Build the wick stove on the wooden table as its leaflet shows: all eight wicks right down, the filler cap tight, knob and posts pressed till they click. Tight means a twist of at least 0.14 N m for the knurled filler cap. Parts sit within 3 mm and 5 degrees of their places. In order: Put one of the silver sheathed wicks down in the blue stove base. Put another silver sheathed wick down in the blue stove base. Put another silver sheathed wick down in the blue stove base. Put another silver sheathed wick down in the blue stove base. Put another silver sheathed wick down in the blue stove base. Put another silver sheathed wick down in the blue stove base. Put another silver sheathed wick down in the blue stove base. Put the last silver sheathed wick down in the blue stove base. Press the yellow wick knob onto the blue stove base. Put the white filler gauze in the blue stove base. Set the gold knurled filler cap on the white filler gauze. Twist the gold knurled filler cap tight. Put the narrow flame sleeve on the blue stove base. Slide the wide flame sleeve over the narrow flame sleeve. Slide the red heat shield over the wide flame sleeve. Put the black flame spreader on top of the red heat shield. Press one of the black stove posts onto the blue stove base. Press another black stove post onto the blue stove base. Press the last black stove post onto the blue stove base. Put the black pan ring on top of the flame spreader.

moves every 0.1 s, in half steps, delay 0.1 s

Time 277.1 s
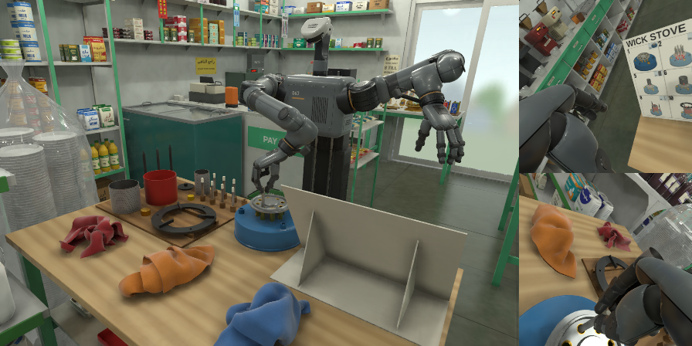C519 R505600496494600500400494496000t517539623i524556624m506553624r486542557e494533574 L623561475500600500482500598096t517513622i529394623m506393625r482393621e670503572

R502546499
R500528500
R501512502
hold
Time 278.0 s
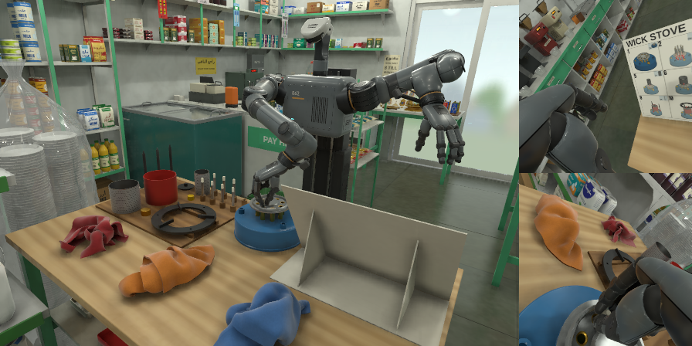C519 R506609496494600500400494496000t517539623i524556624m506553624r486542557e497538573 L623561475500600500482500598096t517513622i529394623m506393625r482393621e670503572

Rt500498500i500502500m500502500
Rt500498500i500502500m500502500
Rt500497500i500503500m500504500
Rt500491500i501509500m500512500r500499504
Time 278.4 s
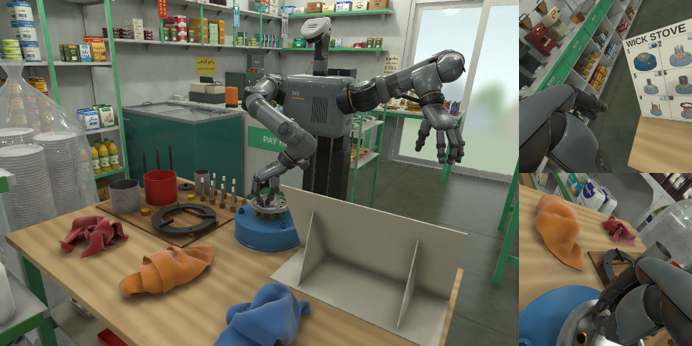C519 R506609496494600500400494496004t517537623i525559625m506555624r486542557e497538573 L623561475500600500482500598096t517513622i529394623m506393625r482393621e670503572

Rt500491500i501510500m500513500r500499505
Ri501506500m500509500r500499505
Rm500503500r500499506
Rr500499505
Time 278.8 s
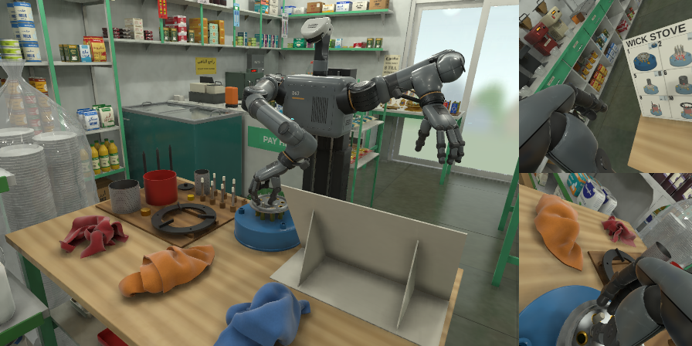C519 R506609496494600500400494496023t517528623i525568625m506567624r487541561e497538573 L623561475500600500482500598096t517513622i529394623m506393625r482393621e670503572

Rm500499500
R500490500r500500502
R500476500
R494468507500498500500
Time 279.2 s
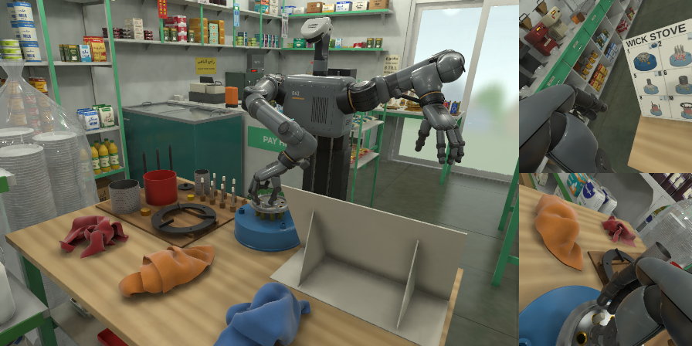C519 R506608496494600500400494496024t517527623i525568625m506567624r487540566e497538573 L623561475500600500482500598096t517513622i529394623m506393625r482393621e670503572

R489472519500496500500
R476482533501490497500
R466492549501484497500
R456500565501478497500e401488549
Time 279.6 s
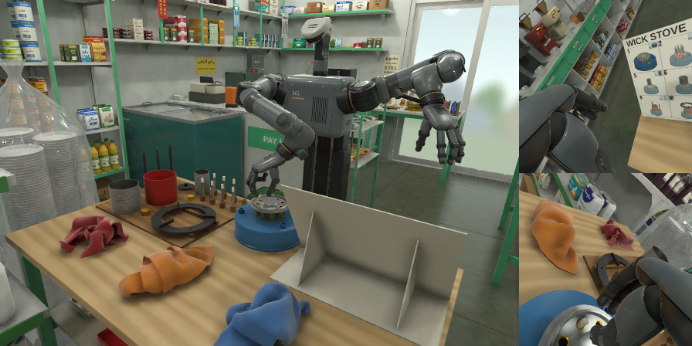C519 R503602499494600500400494492024t517527623i525568625m506567624r487540567e488534576 L624561475500600500482500598096t517513622i529394623m506393625r482393621e670503572

R450508577501472497500
R448512582501470497500
R449516584503470496500
R449516584503470496500
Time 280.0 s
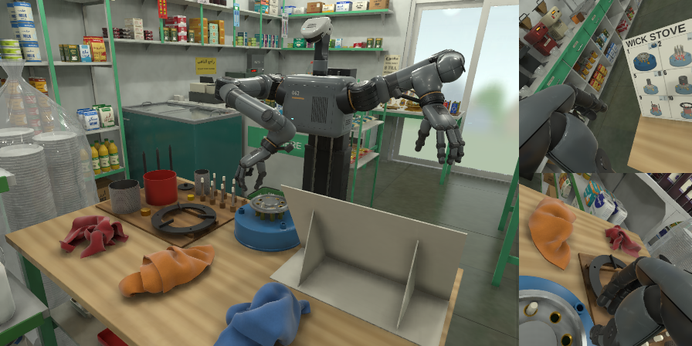C519 R493604515496600499404496473024t517527623i525568625m506567624r487540567e467530589 L623561475500600500482500598096t517513622i529394623m506393625r482393621e670503572

R450516581503470496500
R455516572503474496500
R460512561501478497500
R469510548501484497500
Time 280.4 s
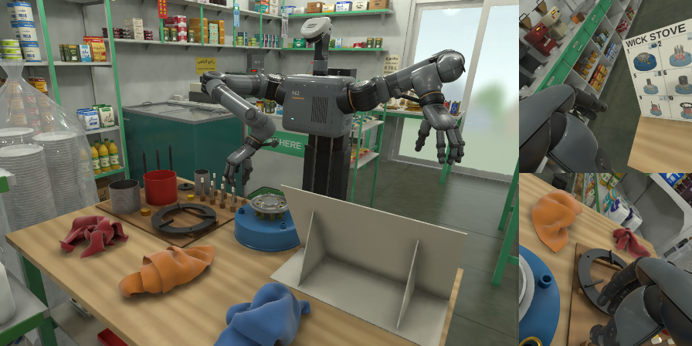C519 R482607533499600500412499452024t517527623i525568625m506567624r487540567e452527609 L623561475500600500482500598096t517513622i529394623m506393625r482393621e670503572

R480506532502488499500
R488504517
R494502507502498499500
hold
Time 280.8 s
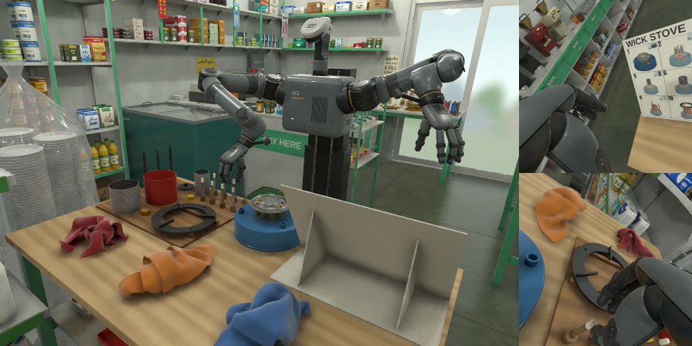C519 R477609541500600500417500444024t517527623i525568625m506567624r487540567e447525619 L623561475500600500482500598096t517513622i529394623m506393625r482393621e670503572

hold
hold
R502504499t500504500i500495500m500495500
R501510497
R501514497t500504500i500495500m500495500
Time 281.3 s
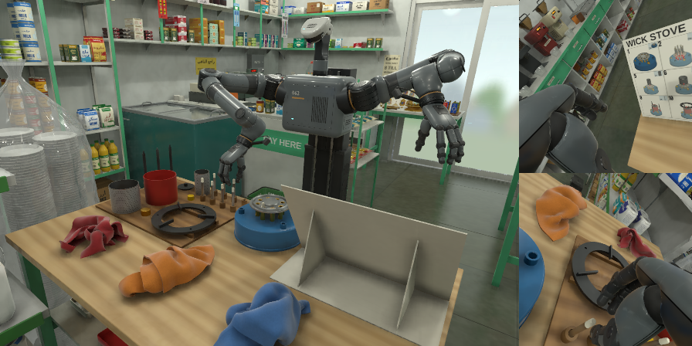C519 R477609541500600500418500443022t517527623i525567625m506566624r487540567e447525619 L623561475500600500482500598096t517513622i529394623m506393625r482393621e670503572

R500518500t500504500i500495500m500495500
R500522500t500504500i500495500m500495500
R500526500t500504500i500495500m500495500
R500520500t500504500i500495500m500495500
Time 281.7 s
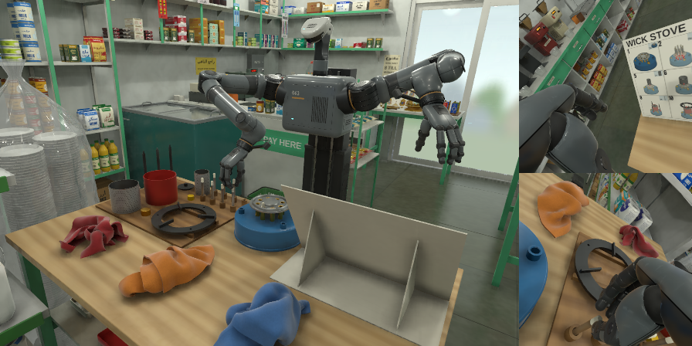C519 R477613541500600501417500443010t517533623i525560625m506559625r487540567e448527618 L623561475500600500482500598096t517513622i529394623m506393625r482393621e670503572

R500512500t500504500i500495500m500495500
Rt500504500i499495500m500495500
Rt500501499i500499499m500499499
Rt501506498i500498499m500499499r500500499
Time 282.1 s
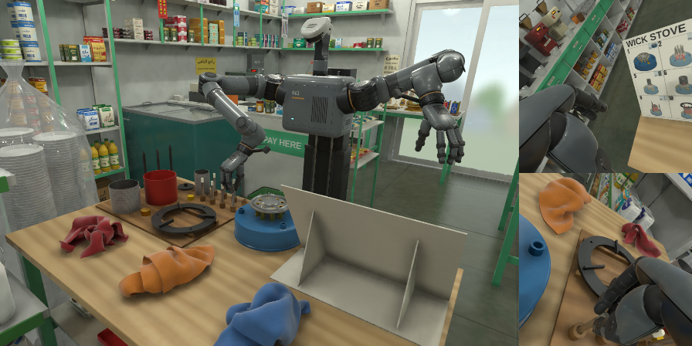C519 R477616541500600501418500443002t517536624i524555625m506554625r487540567e448529617 L623561475500600500482500598096t517513622i529394623m506393625r482393621e670503572

Rt501510497i500496498m500497498r500500497
R500498500t501511497m500496498
R500482500i500494498m500495498r500500497
R500464500i499493498r500500497
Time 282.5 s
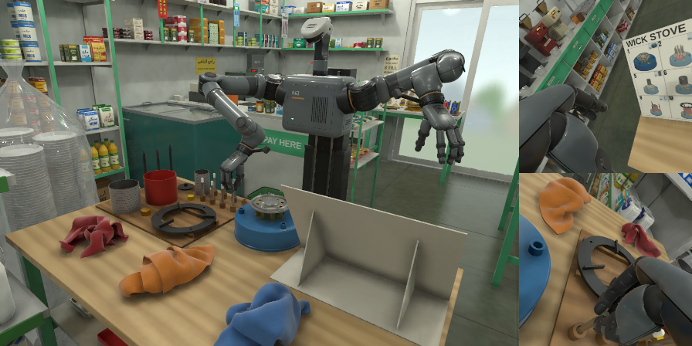C519 R477616541500600501418500443000t517538623i524555625m506554624r487540564e448529617 L623561475500600500482500598096t517513622i529394623m506393625r482393621e670503572

R502444499m500494498r500500497
R505428496r500500497
R514422482498498501500
R526422466499496503500t501510497i500495498r500501497
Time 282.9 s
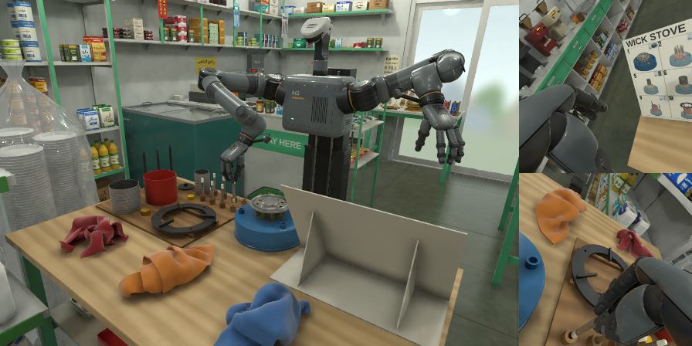C519 R478605540500600500417500444000t517538623i524554625m506553625r487541561e447523619 L623561475500600500482500598096t517513622i529394623m506393625r482393621e670503572

R540430448499496503500
R551444434
R558460426499496503500r500501498
R561470423
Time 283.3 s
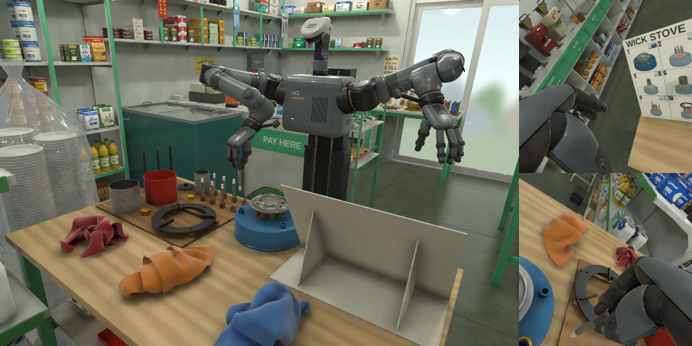C519 R486590530499600499419498442000t517538623i524554625m506553625r487541558e452518611 L623561475500600500482500598096t517513622i529394623m506393625r482393621e670503572

R562478420498496501500
R562484420498496501500
R562486420496496502500
R561492423496496502500
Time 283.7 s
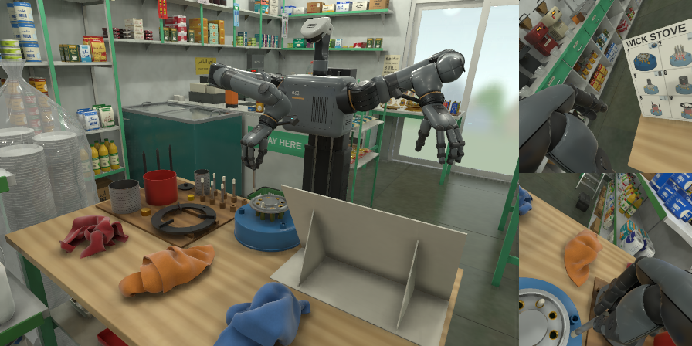C519 R499584512497600499421497439000t517538623i524554625m506553625r486542556e464518594 L623561475500600500482500598096t517513622i529394623m506393625r482393621e670503572

R554498432496496502500
R542504445496496502500
R529510462
R516514477
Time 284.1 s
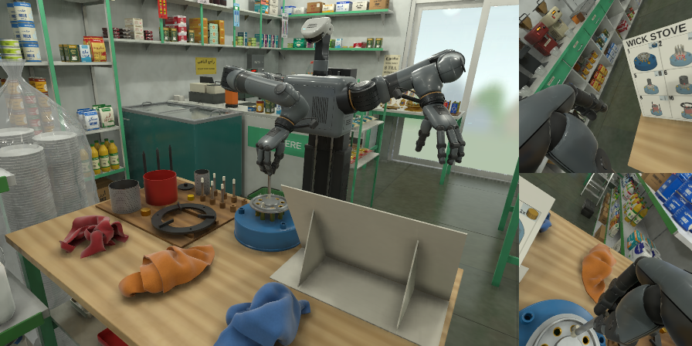C519 R511584497496600498422495437000t517538623i524554625m506553625r486542556e478520582 L624561475500600500482500598096t517513622i529394623m506393625r482393621e670503572

R506510490
hold
hold
hold
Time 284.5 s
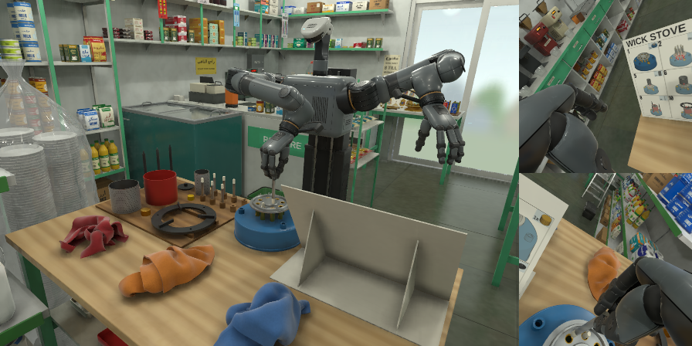C519 R513585493496600497423495437000t517538623i524554625m506553625r486542556e481522580 L623561475500600500482500598096t517513622i529394623m506393625r482393621e670503572

R500504500
R501508502
R501510502
R501510502
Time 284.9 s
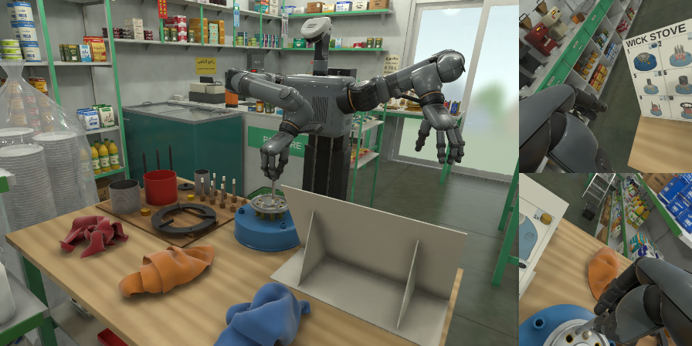C519 R513586494496600497423494437000t517538623i524554625m506553625r486542556e481522580 L623561475500600500482500598096t517513622i529394623m506393625r482393621e670503572

R499510503
R499510503t500509497m500495497r500501500
R498510501
R496512502
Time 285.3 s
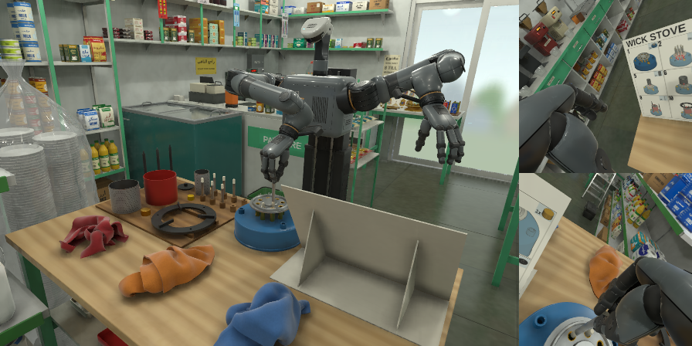C519 R513589494496600496423494437000t517538623i524554625m506553625r486542556e481523580 L623561475500600500482500598096t517513622i529394623m506393625r482393621e670503572

R494510501
R494510501
R497510499
R502510499
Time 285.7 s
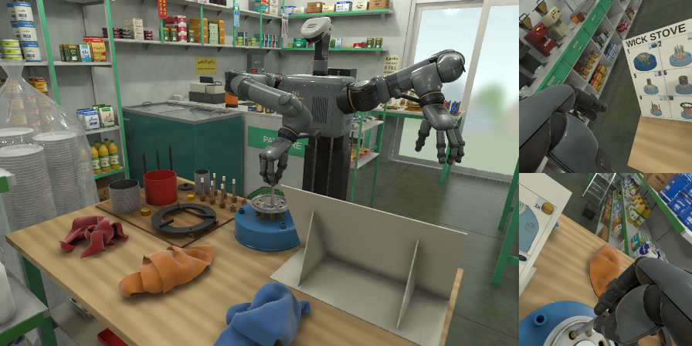C519 R512591494496600497423494437000t517538623i524554625m506553624r486543556e480524580 L623561475500600500482500598096t517513622i529394623m506393625r482393621e670503572

R503508501
hold
R500500500
hold
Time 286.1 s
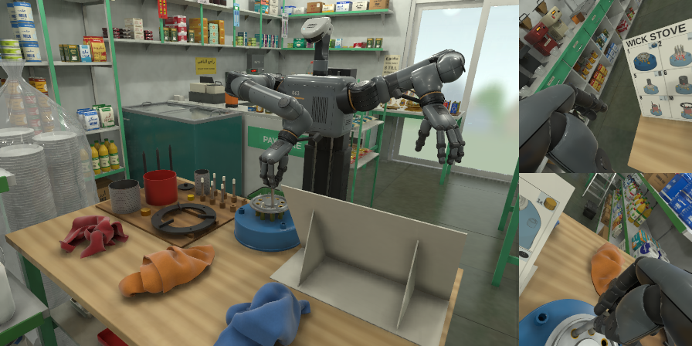C519 R513593494496600497423494437000t517538623i524554625m506553624r486543556e481525580 L623561475500600500482500598096t517513622i529394623m506393625r482393621e670503572

hold
R501520502
R503544501
R502558499
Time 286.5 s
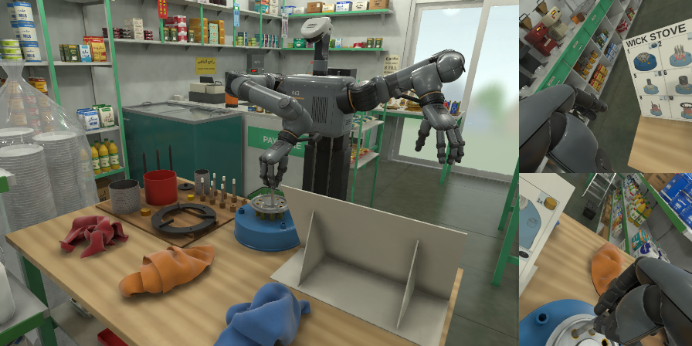C519 R513594494496600496423494437000t517538623i524554625m506553624r486543556e481526580 L623561475500600500482500598096t517513622i529394623m506393625r482393621e670503572

R502560499
R501548502
R501530502
R501514502
